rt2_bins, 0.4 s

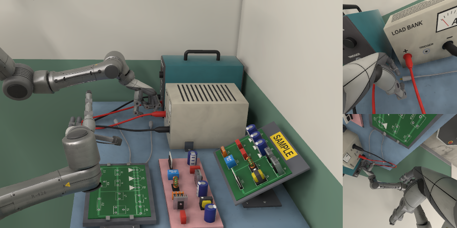R 516 19 225, 6 88 47, -26 47 -84, 104, tips 9 -10 133, 25 112 135, 7 113 135, -11 113 131. L 710 390 38, 6 -24 -97, -97 -24 0, 12, tips 16 -30 123, 18 -71 124, 7 -47 81, -11 -44 71. Base. Camera 604 -1140 723, 12 91 -40, 99 -11 4

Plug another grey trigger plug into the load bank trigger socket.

0 128 128 128 128 128 128 0 128 128 128 128 128 128 128 128 128 128 128 128 135 122 117 119 126 126 224 128 128 128 128 128 128 128 128 128 128 128 128 128 128 128
